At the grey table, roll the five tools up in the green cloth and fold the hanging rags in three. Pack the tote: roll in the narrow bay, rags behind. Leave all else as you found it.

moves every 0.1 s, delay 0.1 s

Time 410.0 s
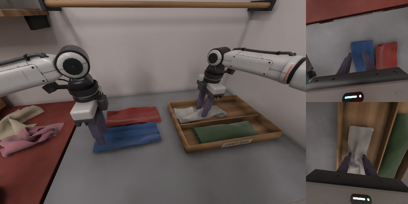C537 R557598365500600501516501401044e589525296 L453588320500600500484500599041e388531286

R500504500
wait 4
R500504500500500500505
hold
hold
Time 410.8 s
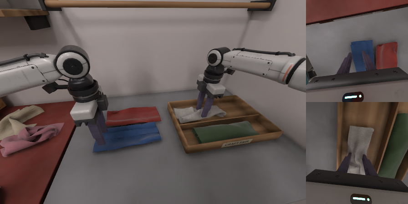C537 R557598365500600501516501401044e588525297 L453588320500600500484500599041e388531286

hold
hold
hold
R500503498500500500504
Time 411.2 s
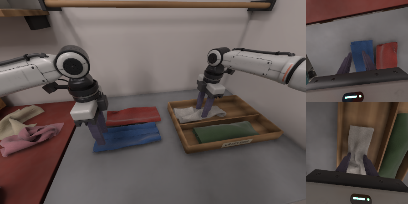C537 R557598365500600501516501401049e588525297 L453588320500600500484500599041e388531286

hold
R501504497500500500504
R501504497
R501504497499500500504
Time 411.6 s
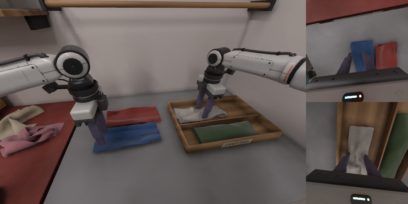C537 R557598364500600501516501401057e589525296 L453588320500600500484500599041e388531286

R501503497
R501503496500500500505
hold
R501503497500500501504
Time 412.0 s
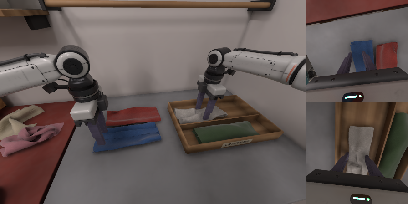C537 R557598363500600501516501401065e590525296 L453588320500600500484500599041e387531286

R501504497
R501503497500500500504
R501503497
R501503497
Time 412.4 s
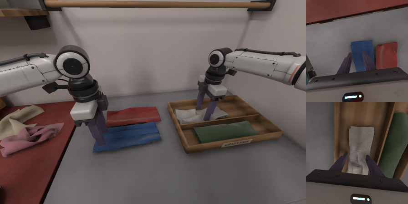C537 R557598362500600501516501401073e591524295 L453588320500600500484500599041e388531286

R501503497
R501504497
hold
hold
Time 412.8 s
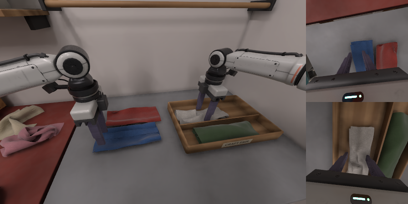C537 R557598362500600501516501401073e592524295 L453588320500600500484500599041e388531286

hold
R500499500
R501497499
R500493499
R500489500
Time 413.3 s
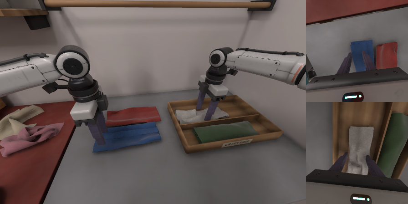C537 R557597361500600501516501401073e592524295 L453588320500600499484501599041e387531285

R500487500
R500488500500500501495
R499488500
R499488499500500500493
